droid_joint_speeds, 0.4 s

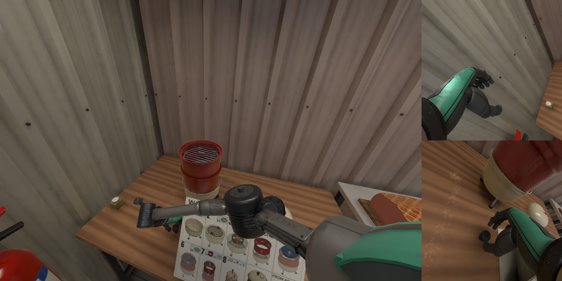R joints 63 3 -96 57 -143 89 -54, 518 -42 61, 0 1 -100, 50 -87 0, 41, tips 15 19 124, 24 75 126, 6 75 125, -10 40 66, -21 40 59. L joints 77 50 -29 101 43 -95 31, 560 319 613, 37 8 -92, -91 -15 -38, 58, tips 15 -10 124, 21 -83 125, 4 -83 126, -13 -84 122, -27 -86 109. Torso joints 345. Base. Head -23 26. Camera 102 -35 691, 81 -35 -47, -38 -92 1

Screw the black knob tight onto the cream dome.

[-0.07, -0.08, -0.04, -0.18, -0.03, -0.12, 0.00, 0.57, 0.000, 0.000, 0.000, 0.000, 0.000, 0.000, 0.000, 0.000, 0.000, 0.000, 0.000, 0.000, 0.000, 0.000, 0.000, 0.00, 0.00, 0.00, 0.00, 0.00, 0.00, 0.00, 0.40, 0.000, 0.000, 0.000, 0.000, 0.000, 0.000, 0.000, 0.000, 0.000, 0.000, 0.000, 0.000, 0.000, 0.000, 0.000, 0.000, 0.000, 0.000, 0.000, 0.00, 0.00]
